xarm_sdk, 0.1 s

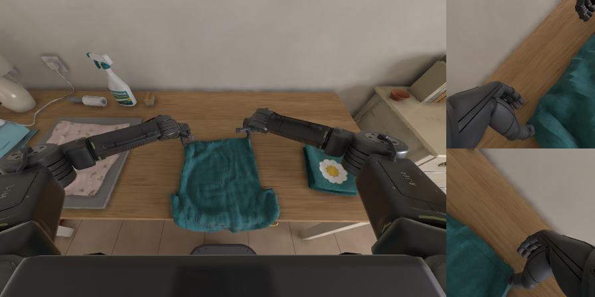R 613 -110 838, 0 0 -100, 99 10 0, 40, tips 12 13 104, 17 65 105, 3 66 105, -11 66 102, -23 68 92. L 580 165 838, 0 0 -100, -99 11 0, 40, tips 12 -13 105, 18 -66 105, 3 -65 105, -11 -66 102, -23 -67 92. Base. Head 0 54. Camera 127 0 1403, 58 0 -82, 0 -100 0
right.set_servo_cartesian([612.7, -109.7, 838.2, -180.0, -0.1, 96.0])
right.set_gripper_position(417)
right.move_thumb(12.3, 13.4, 104.4)
right.move_index(17.4, 65.4, 105.1)
right.move_middle(3.3, 65.7, 105.4)
right.move_ring(-10.6, 66.1, 101.9)
right.move_little(-23.3, 67.9, 91.7)
left.set_servo_cartesian([580.5, 164.7, 838.2, -179.9, -0.2, -96.5])
left.set_gripper_position(418)
left.move_thumb(12.4, -13.2, 104.6)
left.move_index(17.6, -65.5, 105.2)
left.move_middle(3.0, -65.3, 105.4)
left.move_ring(-10.6, -65.7, 101.9)
left.move_little(-23.0, -67.3, 92.0)
base.move(0.0, 0.0, 0.0)
head.move(-0.1, 54.4)

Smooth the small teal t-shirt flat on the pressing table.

right.set_servo_cartesian([612.7, -110.3, 816.3, -180.0, -0.1, 95.9])
right.set_gripper_position(421)
right.move_thumb(12.5, 13.4, 104.4)
right.move_index(17.4, 65.6, 105.1)
right.move_middle(3.4, 65.3, 105.4)
right.move_ring(-10.5, 66.6, 101.9)
right.move_little(-23.3, 68.3, 91.6)
left.set_servo_cartesian([580.5, 163.6, 816.2, -179.8, -0.2, -96.1])
left.set_gripper_position(422)
left.move_thumb(12.6, -13.3, 104.6)
left.move_index(17.5, -65.3, 105.2)
left.move_middle(3.0, -65.4, 105.4)
left.move_ring(-10.5, -65.8, 101.9)
left.move_little(-23.0, -67.5, 92.0)
base.move(-0.1, 0.0, 0.0)
